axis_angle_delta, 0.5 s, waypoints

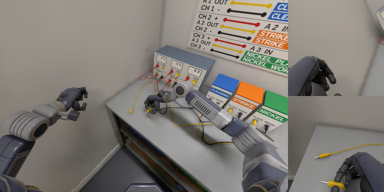R 501 -28 55, -34 33 -88, 81 59 -9, 0, tips 18 36 106, 19 57 107, 6 45 65, -10 43 57, -22 42 52. L 471 270 180, 48 -14 -87, -88 0 -48, 10, tips 17 -29 106, 18 -65 108, 7 -44 74, -10 -40 66, -21 -39 60. Base. Head 0 46. Camera 114 0 582, 70 0 -72, 0 -100 0

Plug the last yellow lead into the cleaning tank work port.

right position: -1.9 -4.4 2.4; rotation: -0.08 0.18 -0.98 34.3; gripper: 0.0; thumb: 0.1 0.6 -0.3; index: 0.0 -0.6 -0.3; middle: 0.0 0.0 -0.2; ring: 0.0 0.1 -0.1; little: 0.0 0.0 -0.1
left position: 0.0 0.0 0.0; gripper: 1.0; thumb: 0.0 0.0 0.0; index: 0.0 0.0 0.0; middle: 0.0 0.0 0.0; ring: 0.0 0.0 -0.1; little: -0.1 0.0 0.0
base: 0.0 0.0 0.0
head: 0.0 0.1
